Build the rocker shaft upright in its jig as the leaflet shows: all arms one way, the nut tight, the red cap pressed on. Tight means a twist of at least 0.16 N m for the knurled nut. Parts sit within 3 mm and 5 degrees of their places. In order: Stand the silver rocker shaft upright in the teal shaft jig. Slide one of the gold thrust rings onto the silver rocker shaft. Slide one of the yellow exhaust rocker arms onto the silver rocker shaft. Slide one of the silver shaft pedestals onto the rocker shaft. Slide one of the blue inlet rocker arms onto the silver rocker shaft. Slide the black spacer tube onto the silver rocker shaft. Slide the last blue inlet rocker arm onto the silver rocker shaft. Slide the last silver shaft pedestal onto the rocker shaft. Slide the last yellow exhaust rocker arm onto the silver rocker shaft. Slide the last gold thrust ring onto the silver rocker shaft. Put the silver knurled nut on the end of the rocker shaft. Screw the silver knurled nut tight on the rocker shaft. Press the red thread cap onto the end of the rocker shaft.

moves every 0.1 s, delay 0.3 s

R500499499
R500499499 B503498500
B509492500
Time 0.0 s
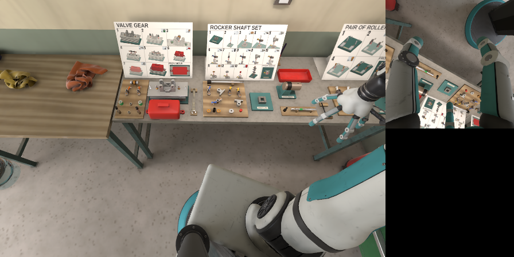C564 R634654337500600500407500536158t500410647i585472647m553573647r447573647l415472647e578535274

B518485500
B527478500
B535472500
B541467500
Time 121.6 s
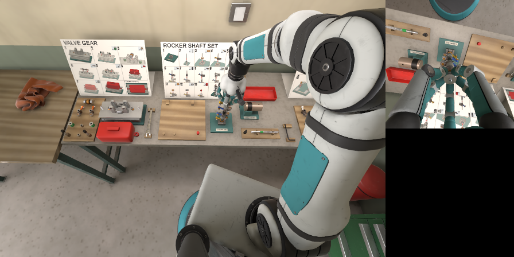C564 R538665367500600500435500576023t500481647i518494647m512516647r489516647l483494647e548538289

R501498498500551500500
R501499498500551500500
R500499499500551500500
R500499499500551500500
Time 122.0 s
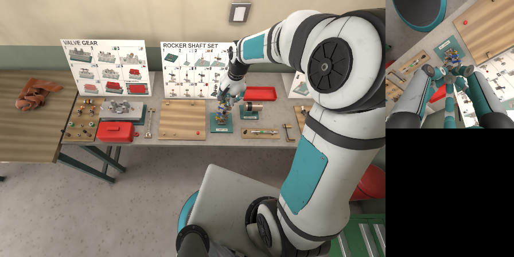C564 R538665367500600500518500598023t500481647i518494647m511516646r489515647l483494647e548538289

R501499499500551500500
R501499498500551500500
R501499498500551500500
R500498499500552500500
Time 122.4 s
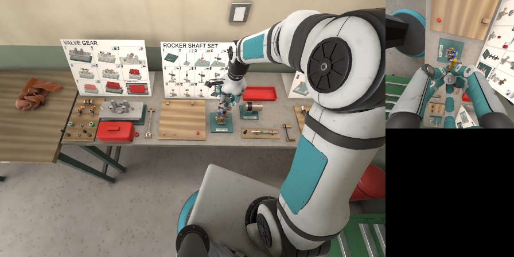C564 R538665367500600499582500557023t500481647i518494647m511516646r489515647l483494647e548538289

R500499499501552500500m498496499l505501498
R501499499501551500500
R501498498500551500500
R501499499500551500500
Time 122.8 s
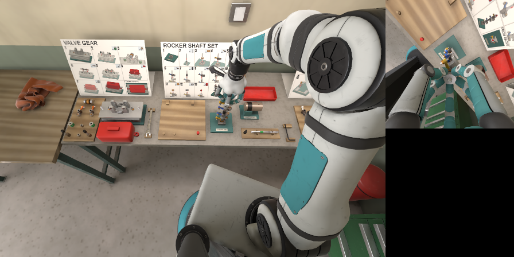C564 R538665367500600500598500481023t500481647i518494647m511516646r489515647l483494647e548538289

R500499499500551500500
R500499498500545500500
R501499498500525500500
R501499499500507500500
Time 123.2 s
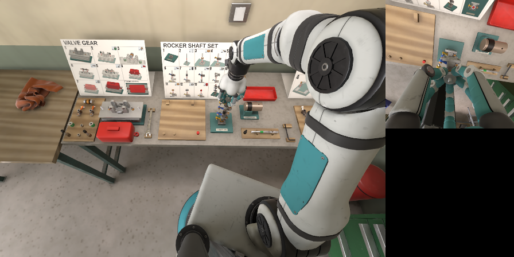C564 R538665367500600500564500423023t500481647i518494647m511516647r489515647l483494647e548538289

hold
hold
hold
R501499498500498500500t500503499i497502498m498497498r502496498l503501498
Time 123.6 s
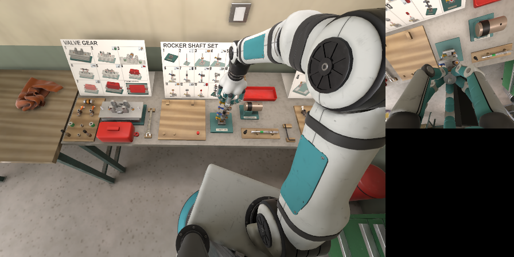C564 R538665367500600500536500407023t500481647i518494647m511516647r489515647l483494647e548538289

R501499498500493500500t500501500i499500500m500499500r501499500l501500500
R501499499500476500500t500499500i501500500m501500500r500501500l499500500
R500499499501458500500m501501500r500501500
R500499499501451500500t500499500i501499500r500501500l499500500
R501499498500449500500t500499500i501499500m501501500r499501500l499500500
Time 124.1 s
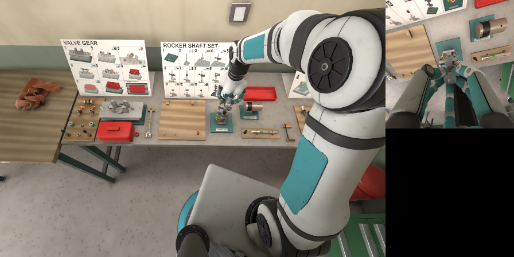C564 R538665367500600500545500411024t500480648i519494647m511516647r488515648l482493647e548538289

R501499498500449501500t500496500i504498500m503503500r497503500l496499500
R501499499500449501500t500495499i505498499r496505499l495499499
R501499499500449500500t500497499i503499499r498504499
R500499499500449500500
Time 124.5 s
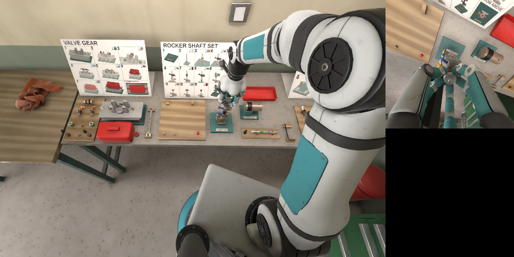C564 R538665367500600500594500466027t500479648i520493647m512517647r487517648l481493647e548538289

R500499499501449500500m500500499r500501500
R501499498501450500500
R501499498500450500500r500499500
R500499499500449500500
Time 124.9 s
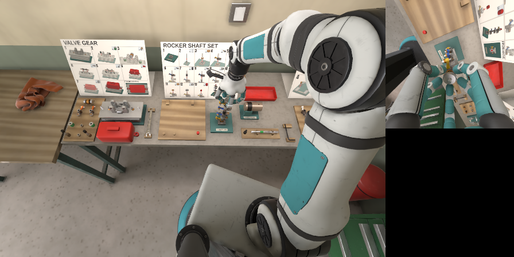C564 R538665367500600500590500543035t500475647i524492646m515520647r485521647l476492646e548538289

R500499499500449501500
R501499498500449501500
R501499498500449500500
R501499499501449500500
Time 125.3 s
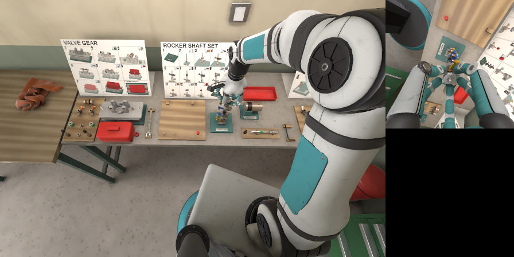C564 R538665367500600500543500590034t500475647i524492646m515520646r485520647l476492646e548538289

R500499499501450500500
R501499499500450500500
R501499499500449500500
R501499499500449500500
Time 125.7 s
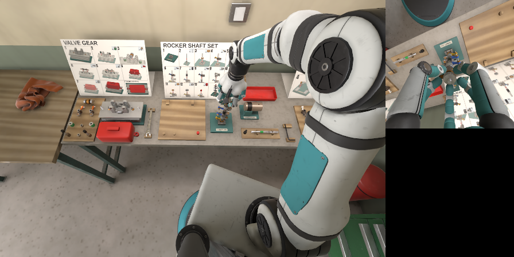C564 R538665367499600500467500594034t500475647i524492646m515520646r485520647l476492646e548538289

R500498498501449500500
R500499498501449500500
R501499498500449500500
R501499499500450500500
